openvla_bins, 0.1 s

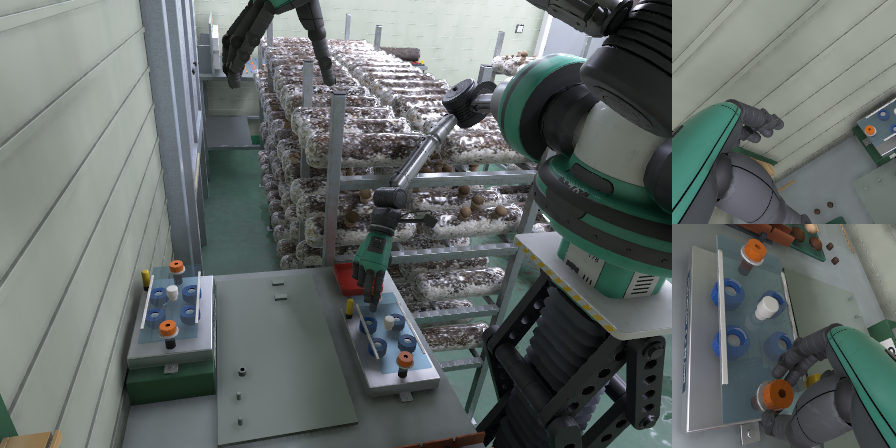R 91 159 1043, -6 87 49, -34 44 -83, 31, tips 15 24 125, 23 70 126, 6 70 126, -10 40 65, -22 39 58. L -66 -184 558, -6 87 48, 97 -5 22, 96, tips 15 12 123, 21 -106 124, 4 -106 125, -13 -107 122, -28 -104 102. Base. Camera 720, 6 -87 -48

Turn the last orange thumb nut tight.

128 128 128 129 95 109 82 128 128 128 128 128 128 128 128 128 128 128 128 128 128 128 128 128 128 128 128 128 255 128 128 128 128 128 128 128 128 128 128 128 128 128 128 128 128 128 128
